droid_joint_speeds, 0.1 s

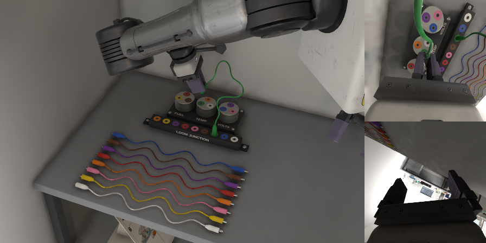R joints -31 5 -15 124 41 -103 32, 126 -67 983, -36 61 -71, -31 -79 -52, 94. L joints 49 35 -81 73 86 -64 -88, 494 192 948, -19 -33 -92, -87 49 0, 11. Torso joints 681. Base. Camera -582 568 1827, 71 -22 -66, -29 -96 0

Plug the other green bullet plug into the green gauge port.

[0.00, 0.01, 0.01, 0.01, 0.00, 0.00, 0.00, 0.00, -0.09, -0.12, 0.01, -0.23, -0.01, 0.08, -0.13, 1.00, 0.000, 0.000, 0.000, 0.00]
